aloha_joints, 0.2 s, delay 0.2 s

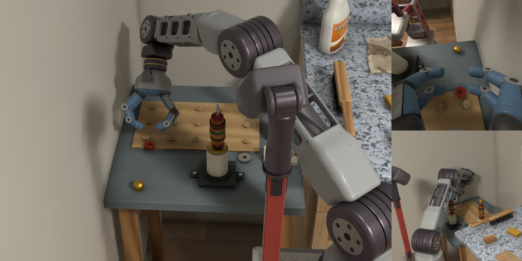R joints -41 55 62 31 98 -50, 686 486 77, -71 6 -70, 9 100 0, 39, tips 18 -28 130, 18 27 131, -18 27 131, -18 -27 131. Torso joints 299. Camera -563 249 1118, 77 7 -64, 8 -100 -2
[-0.708, 0.955, 1.078, 0.535, 1.702, -0.868, 0.31, 0.018, -0.028, 0.130, 0.018, 0.027, 0.131, -0.018, 0.027, 0.131, -0.018, -0.027, 0.131, 0.299]

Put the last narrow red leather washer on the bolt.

[-0.714, 0.987, 1.041, 0.535, 1.696, -0.863, 0.31, 0.018, -0.028, 0.130, 0.018, 0.027, 0.131, -0.018, 0.027, 0.131, -0.018, -0.028, 0.131, 0.299]
